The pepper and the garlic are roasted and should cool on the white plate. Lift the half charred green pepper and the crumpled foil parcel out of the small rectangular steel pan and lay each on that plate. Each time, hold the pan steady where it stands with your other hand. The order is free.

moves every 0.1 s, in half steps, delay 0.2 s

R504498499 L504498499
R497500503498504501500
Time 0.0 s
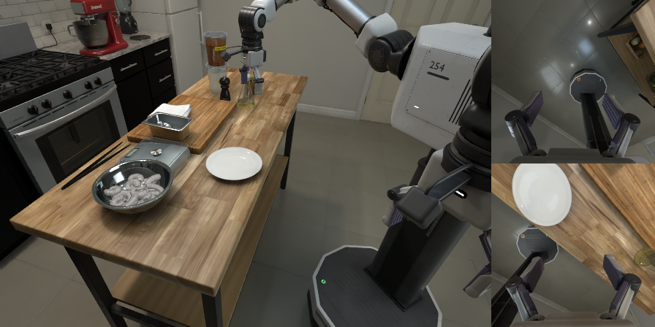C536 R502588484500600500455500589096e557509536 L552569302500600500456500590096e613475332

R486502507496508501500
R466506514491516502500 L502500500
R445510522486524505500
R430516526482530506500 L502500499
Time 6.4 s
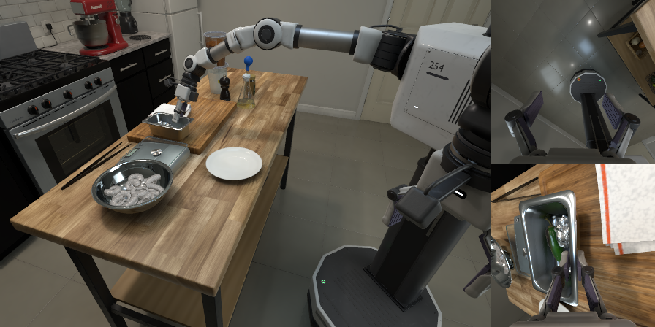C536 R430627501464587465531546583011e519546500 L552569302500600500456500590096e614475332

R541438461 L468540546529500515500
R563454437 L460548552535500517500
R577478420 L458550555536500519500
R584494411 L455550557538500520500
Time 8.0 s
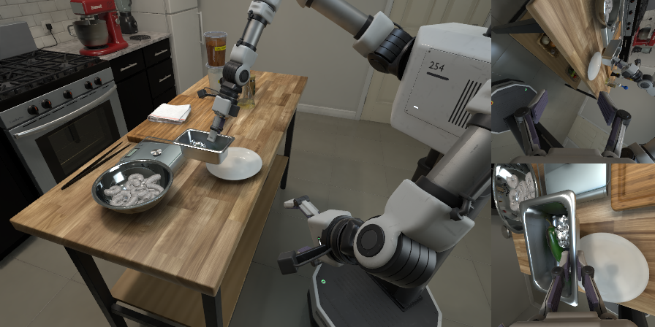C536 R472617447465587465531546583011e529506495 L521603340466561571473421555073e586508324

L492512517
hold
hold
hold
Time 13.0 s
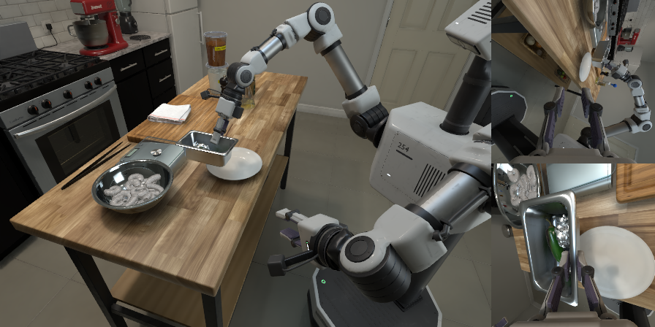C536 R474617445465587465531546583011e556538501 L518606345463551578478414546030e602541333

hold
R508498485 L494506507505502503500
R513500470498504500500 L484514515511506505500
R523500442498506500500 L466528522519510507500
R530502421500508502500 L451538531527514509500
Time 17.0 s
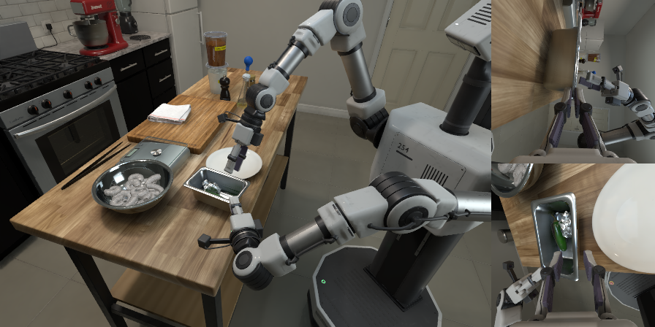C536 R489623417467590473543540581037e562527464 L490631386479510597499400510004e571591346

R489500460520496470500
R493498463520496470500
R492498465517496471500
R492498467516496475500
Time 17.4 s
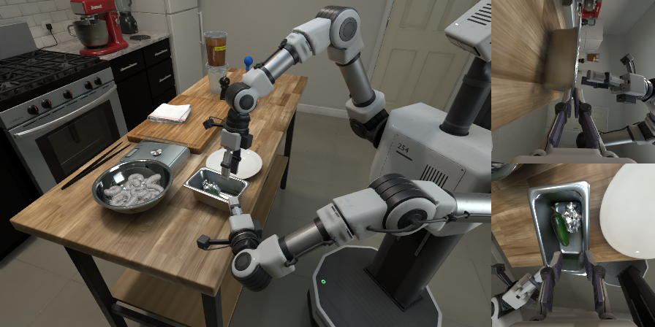C536 R486623409488598486547518586037e557532450 L490632386480509598498400509004e571591346

R494500476513496481500
R498500483507498487500
R502498492504500493500
R503498497500500498500
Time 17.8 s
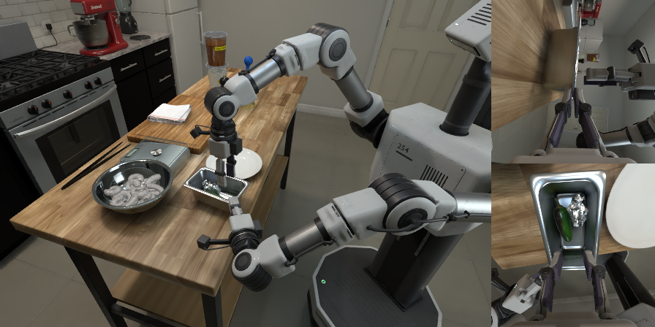C536 R484623403505600496547501588037e550541439 L490631386480509597498400509003e571591346

hold
hold
hold
hold
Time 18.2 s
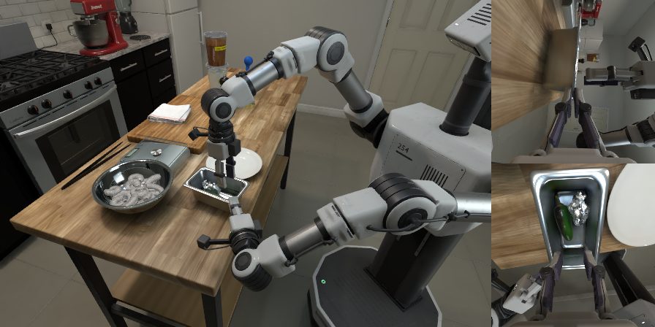C536 R484623403507600497547500588037e548543438 L490631386479509597498400509003e571591346

R502498500
R500500502
hold
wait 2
R504512499
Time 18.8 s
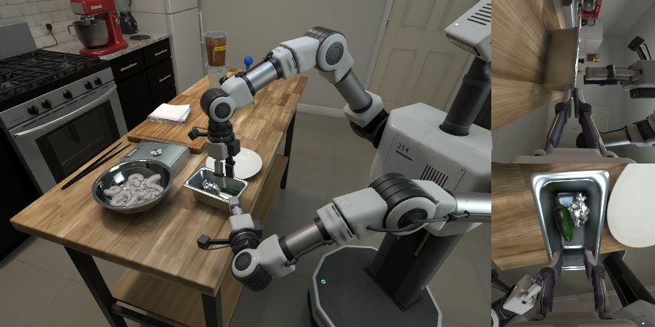C536 R484623403507600497547500588037e548543438 L490631386479509597498400509003e571591346

R505528497
R507550498
R505562497
R504560499
R502548499
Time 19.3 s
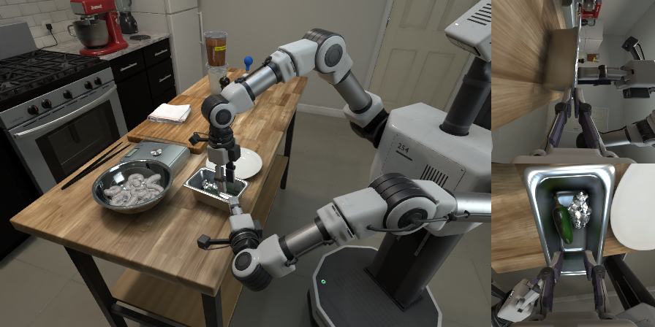C536 R484628403507600497547500588037e547545437 L490631386479509597498400509003e571591346

R497536503
R492526506
R485516509
R485506509
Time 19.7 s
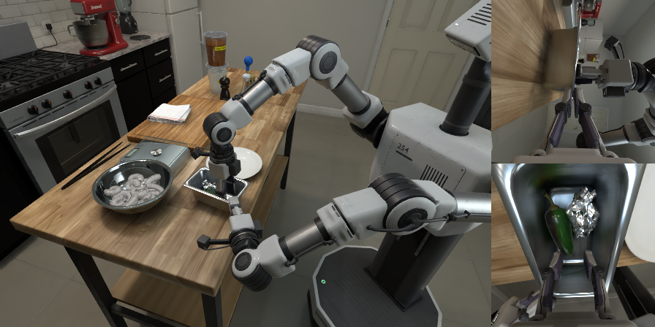C536 R484639403507600497547500588037e544548436 L490631386479509597498400509003e571591346

R490500506
R497498503501500502491
R500498500
R500498498500500500488
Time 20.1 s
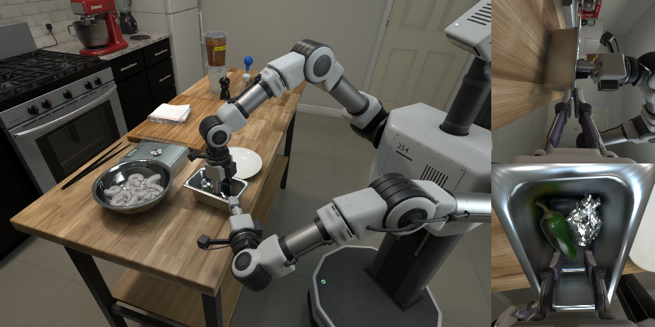C536 R481641404507600497546500589037e541550437 L490631386479509597498400509003e571591346

R499498496500500500500
R499498496
hold
hold
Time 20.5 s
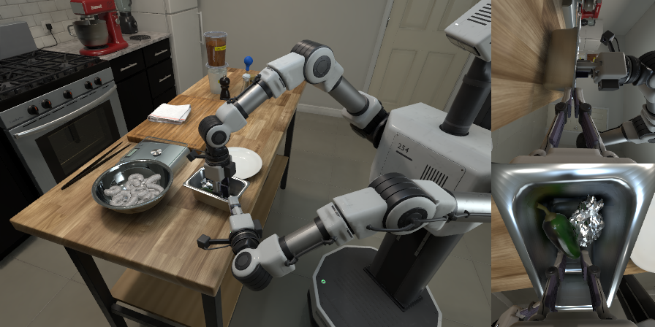C536 R481641404506600497546500589024e541551436 L490631386479509597498400509003e571591346

hold
R502498499500500500494
hold
hold
hold
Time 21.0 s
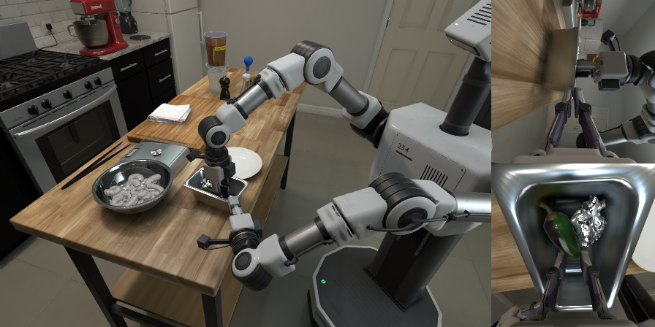C536 R480641403506600497546500589023e541551436 L490631386479509597498400509003e571591346

hold
hold
R504484499
R506466499
R507436498
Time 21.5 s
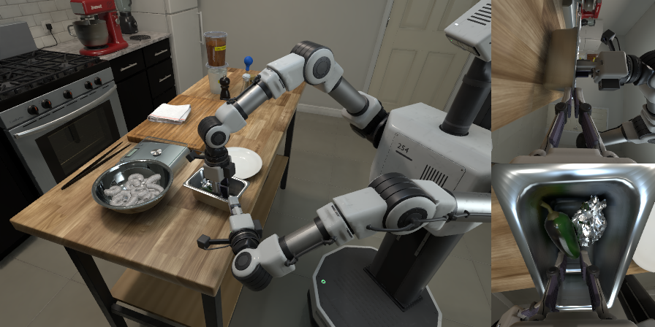C536 R480641403506600497546500589022e541551436 L490631386479509597498400509003e571591346

R508414500
R512402511
R518408527
R529440559
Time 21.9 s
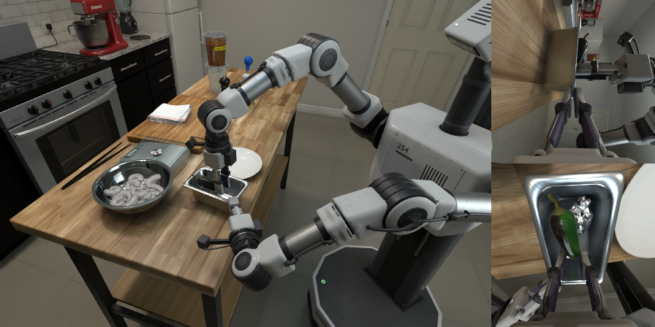C536 R481628403506600497546500589021e544547437 L490631386479509597498400509003e571591346

R538474588
R543498603
R544502606
R544504606
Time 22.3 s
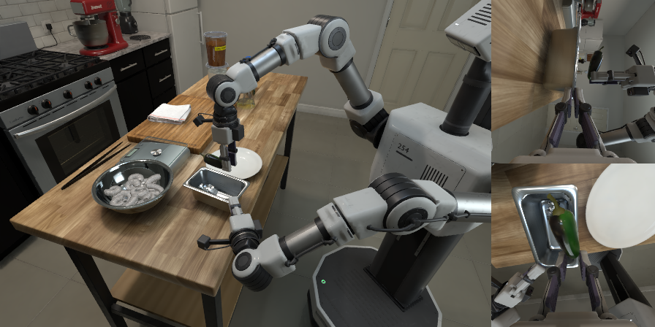C536 R487618416506600496546501589021e551537448 L490631386479509597498400509003e571591346

R543504603
R543506603
R542512599
R536540581
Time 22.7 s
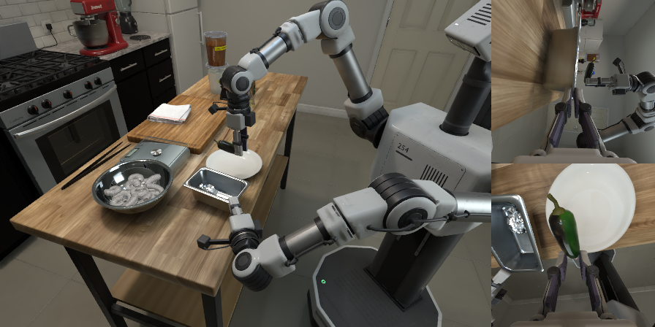C536 R495619438506600496546501589021e556531469 L490631386479509597498400509003e571591346

R527570558
R515586530
R506586510
R502562500
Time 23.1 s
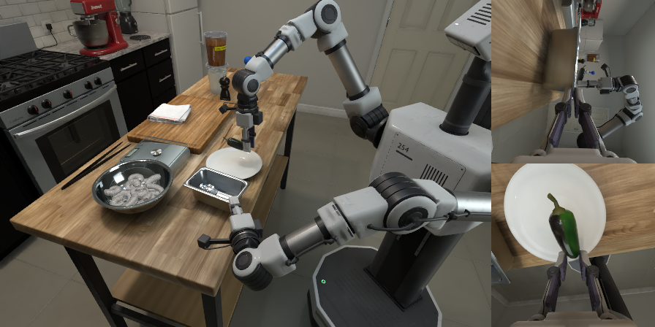C536 R502629453506600496546500589021e557533490 L490631386479509597498400509003e571591346

R502538499
R504516501
hold
hold
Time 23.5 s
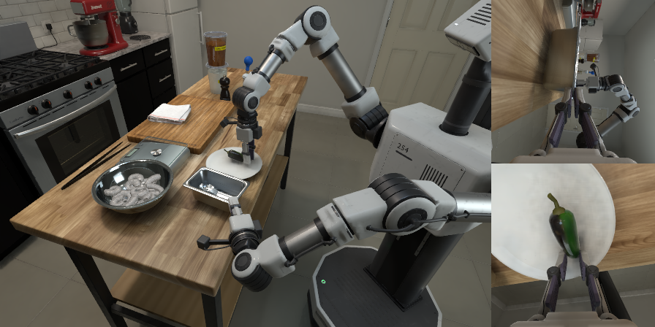C536 R502640453507600497546499589021e550538491 L490631386479509597498400509003e571591346

hold
R502498500500500500500
hold
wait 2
R502500499500500500521
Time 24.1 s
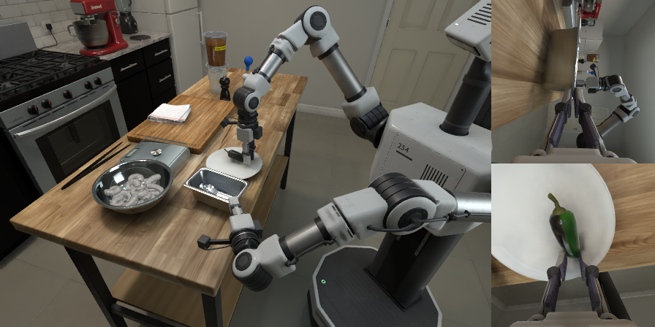C536 R502640453506600497546500589021e550539491 L490631386479509597498400509003e571591346

hold
hold
hold
hold
hold
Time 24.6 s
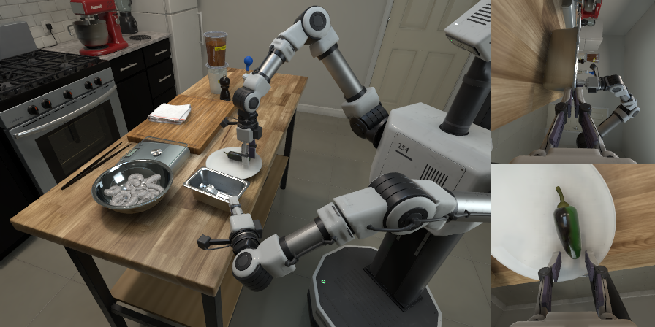C536 R502641453506600497546500589042e550539491 L490631386479509597498400509003e571591346

R502492499
R502476499
R499456496500494500500
R489432487501480502500
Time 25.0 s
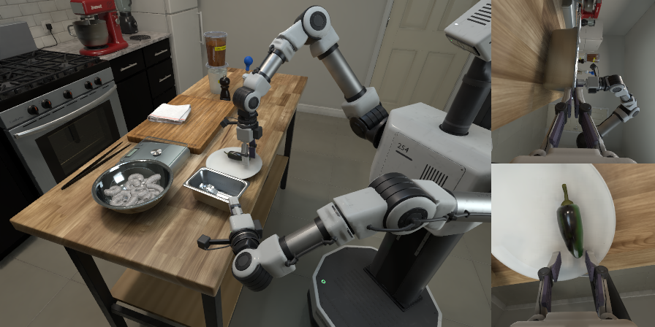C536 R502640453506600497546500589042e550538491 L490631386479509597498400509003e571591346

R479424476501462504500
R469436466501448506500
R462456460501438506520
R460470455501436504500
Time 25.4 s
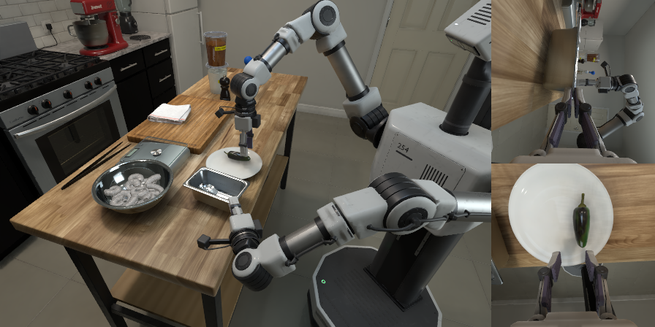C536 R498627450504600498530500596042e555534487 L490631386479509597498400509003e571591346

R459478449501436504500
R461486441499436504500
R460494435499436504500
R461504431499436504500
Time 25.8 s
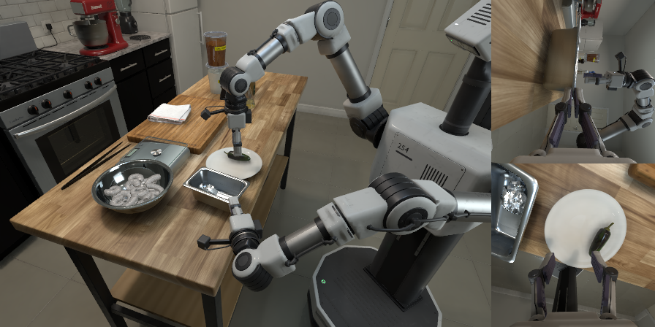C536 R490621441502600501485500599062e554532473 L490631386479509597498400509003e571591346

R460510426498436501500
R459512424498436501500
R459512424498436501500
R463512425498438501500
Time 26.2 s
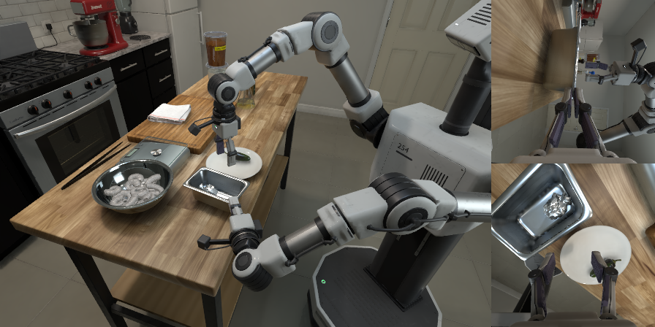C536 R481622426501600501444500583062e549536458 L490631386479509597498400509003e571591346

R467510434498444500500
R475508451498458501500
R485506470500474502500
R495502486500488502500
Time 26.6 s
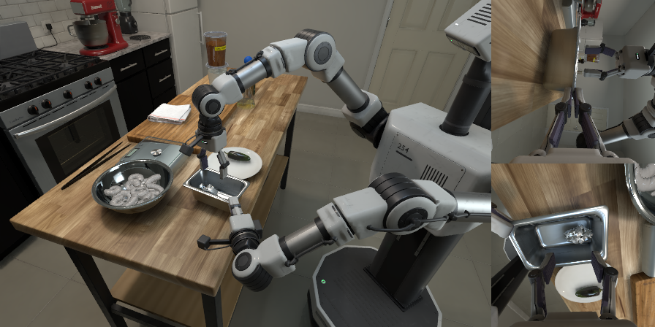C536 R473624412501600501415501553062e543545445 L490631386479509597498400509003e571591346

hold
hold
R504510501
R503524503
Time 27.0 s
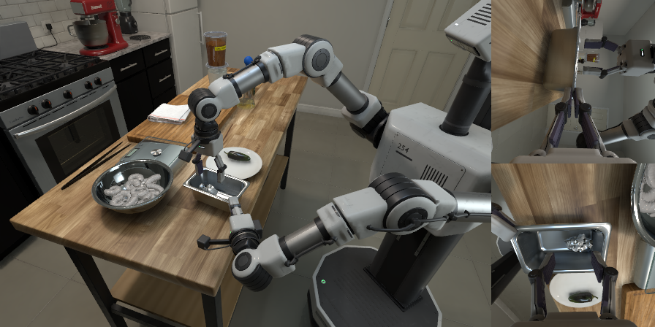C536 R472625410500600500411500546062e541548441 L490631386479509597498400509003e571591346

R503542505
R501550504498502501500
R506548501
R511536497
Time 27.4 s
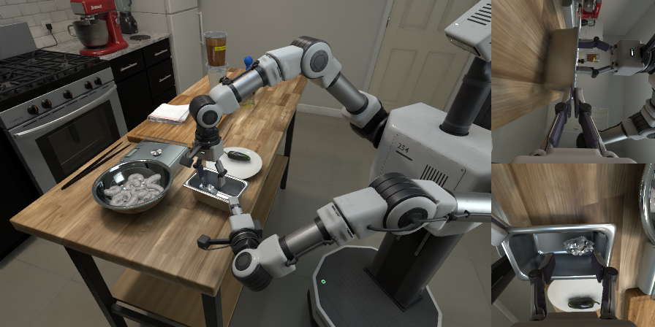C536 R472631410500600500411500546062e540549441 L490631386479509597498400509003e571591346

R518518492
R523506489
R526498488
R521496489
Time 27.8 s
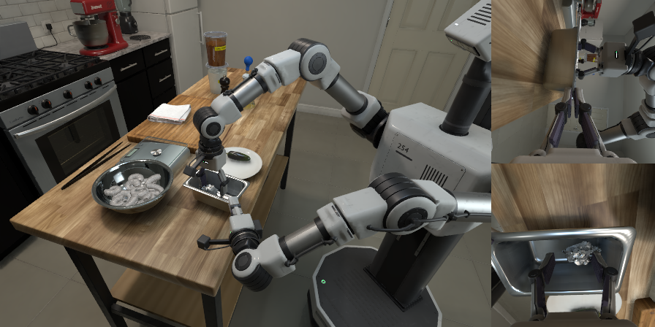C536 R474638410500600499412500547062e539550441 L490631386479509597498400509003e571591346

R508492494
R497490497500500500522
R488488499
R489488502
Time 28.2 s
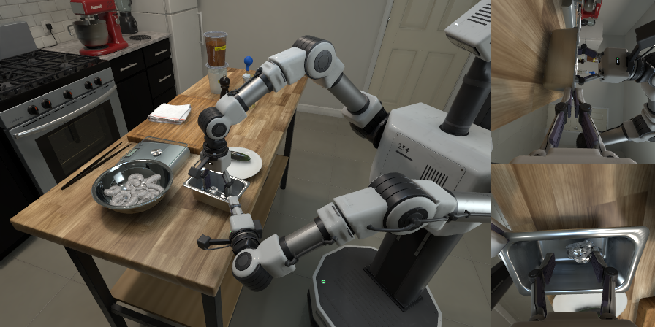C536 R476637408499600499412500547062e542548439 L490631386479509597498400509003e571591346

R494490501
hold
hold
R502498500
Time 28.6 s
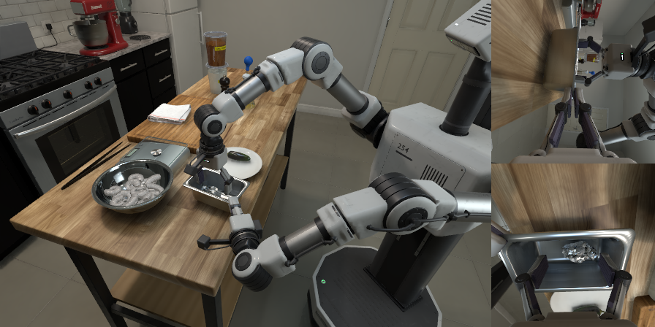C536 R474635408500600499412500547084e541549440 L490631386479509597498400509003e571591346

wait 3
R501500502502498500478
R501502504502498499500
R506510501
R514514495
R523510491
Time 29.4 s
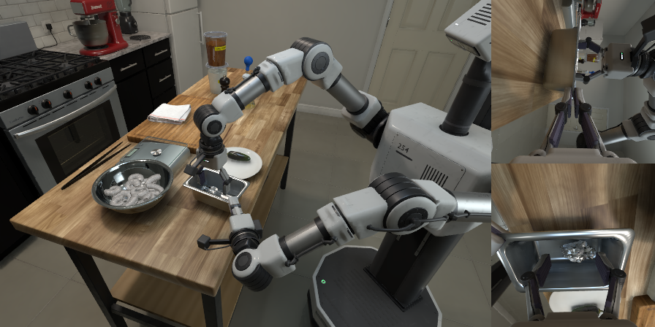C536 R474636409500600500411500546065e540550440 L490631386479509597498400509003e571591346

R526502488
R524498487
R521498491
R505494497
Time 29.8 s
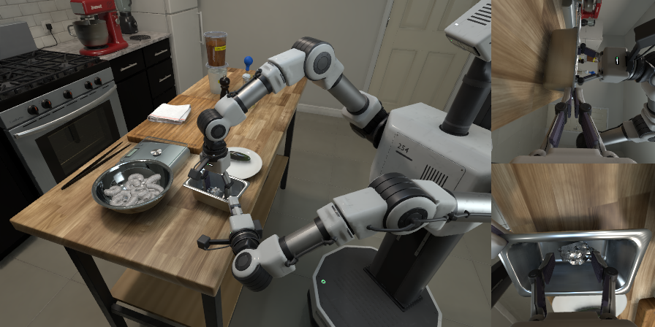C536 R477638407500600500411500546062e542549438 L490631386479509597498400509003e571591346

R491490504500500500522
R482486508
R484486508
R491492504
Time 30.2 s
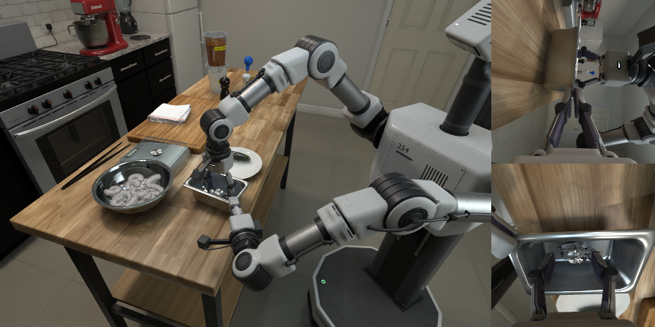C536 R478637406500600500411500546063e543548438 L490631386479509597498400509003e571591346

R498496501
hold
hold
hold
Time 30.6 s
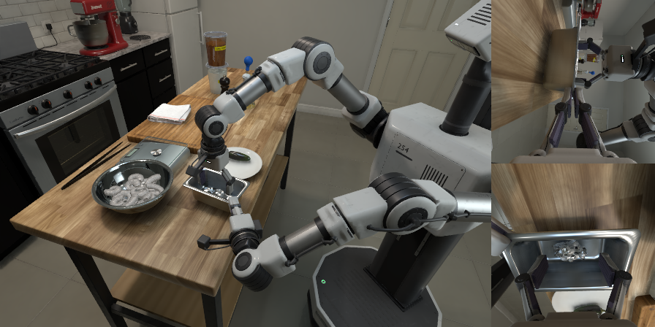C536 R476635407500600500411500546084e541549439 L490631386479509597498400509003e571591346

R504498499500492500486
R505498497500482500500
R507500498500466502500
R507500498500454502500
R509500498500448500500
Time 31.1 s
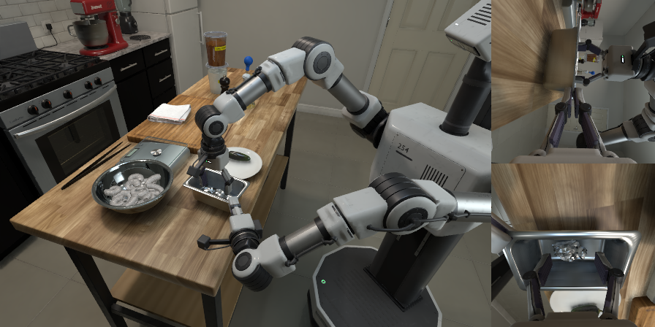C536 R476635407500600500409500541070e542549439 L490631386479509597498400509003e571591346

R507504498500450500500
R507516498500464500500
R504526499500480500500
R502532499500492500500
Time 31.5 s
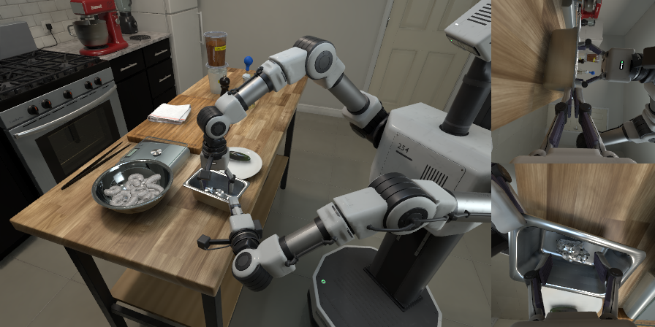C536 R477636407500600500400500509070e542548438 L490631386479509597498400509003e571591346

R502528500
R502518500
R504506501500500500486
hold
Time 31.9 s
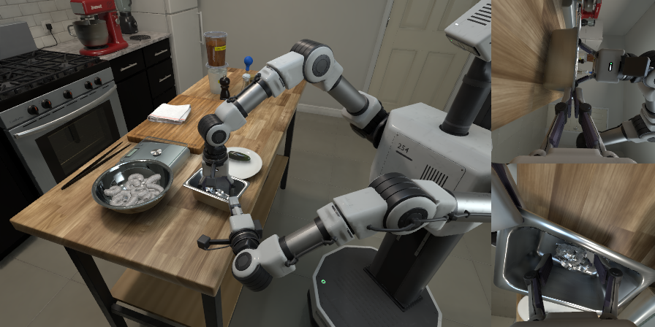C536 R477642407500600500400500499070e541551437 L490631386479509597498400509003e571591346

hold
hold
hold
hold
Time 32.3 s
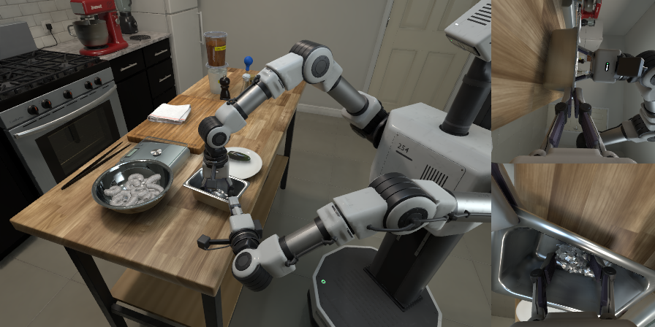C536 R477643407500600500400500499058e540551437 L490631386479509597498400509003e571591346

R502498499500500502494
hold
R502498499500500500500
hold
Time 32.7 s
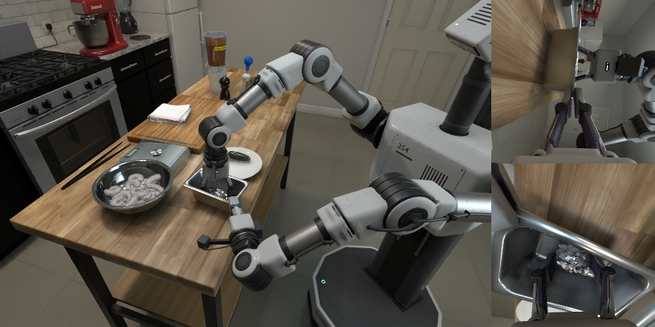C536 R477643407499600500400499499057e541551437 L490631386479509597498400509003e571591346

hold
R502498500
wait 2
R502484500
R502466499
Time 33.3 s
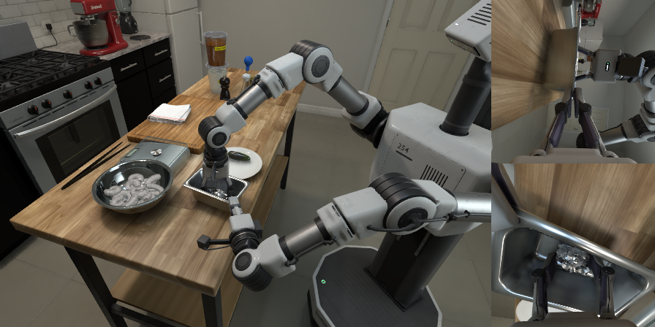C536 R477643407500600500400500499056e540551437 L490631386479509597498400509003e571591346

R502438499
R504416501
R507404514500506500500
R509406529500512500500
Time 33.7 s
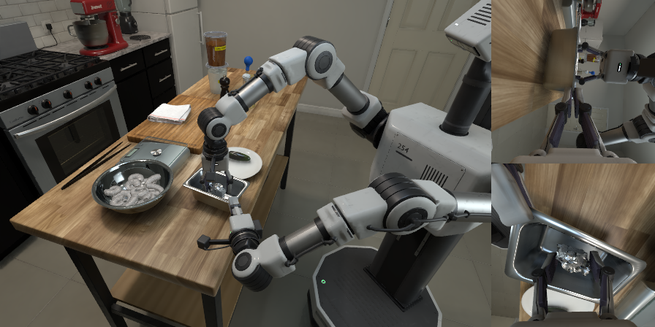C536 R477634407500600500400500499056e542549438 L490631386479509597498400509003e571591346

R516438553500524500500
R521476575500532498500
R522498588500538498500
R523504590502538499500
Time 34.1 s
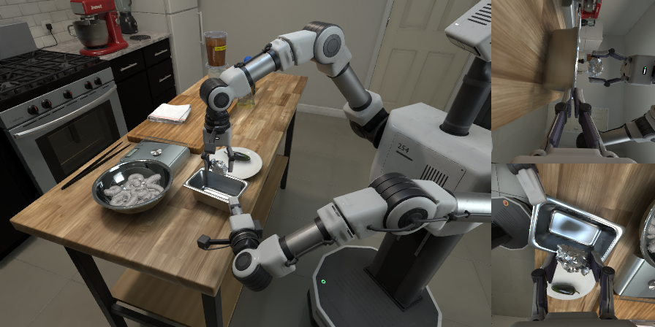C536 R479619414499600499401499511056e548541445 L490631386479509597498400509003e571591346

R524508588502538500500
R524516586502538500500
R519542573502532500500
R516570553502524499500
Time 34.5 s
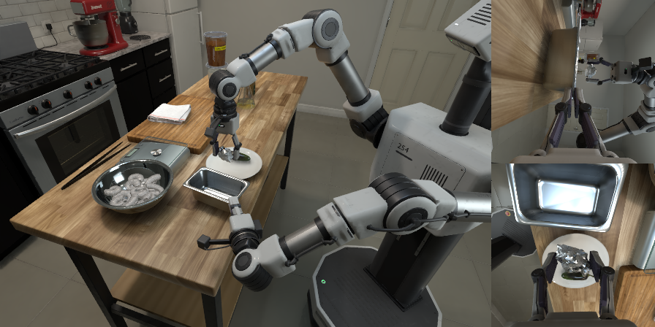C536 R483621432499600499407500537056e550535461 L490631386479509597498400509003e571591346

R510586527
R504584509
R502562500
R502538499
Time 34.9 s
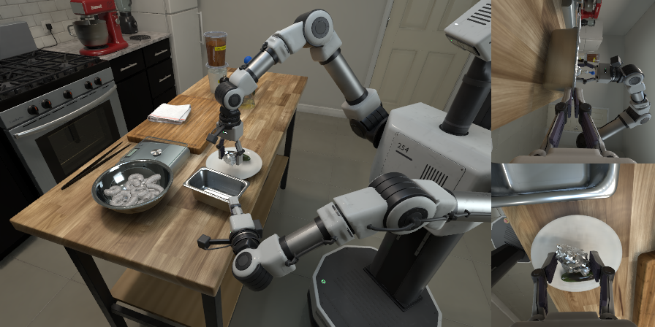C536 R485635442500600500413500549056e547538472 L490631386479509597498400509003e571591346

R504514501
hold
hold
hold
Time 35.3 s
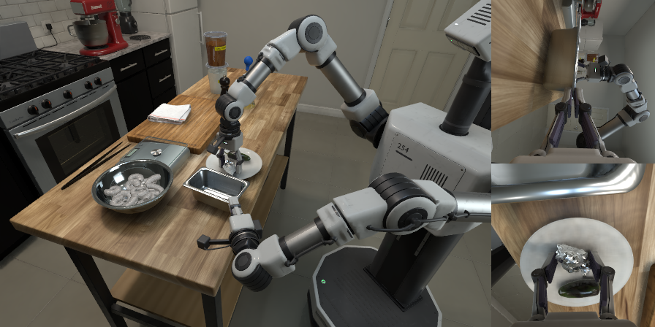C536 R485642442500600500413500549056e543541471 L490631386479509597498400509003e571591346

R502500499500500500513
hold
hold
hold
hold
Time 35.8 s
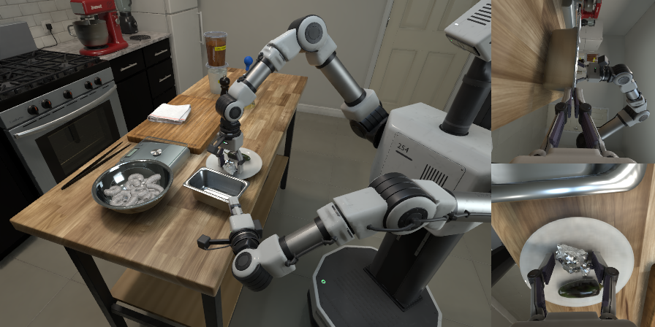C536 R485642442500600500413500549069e543541471 L490631386479509597498400509003e571591346

hold
R502494499
R502482499
R502466499500504500500
R504446493496514501500
R505434487489528502500
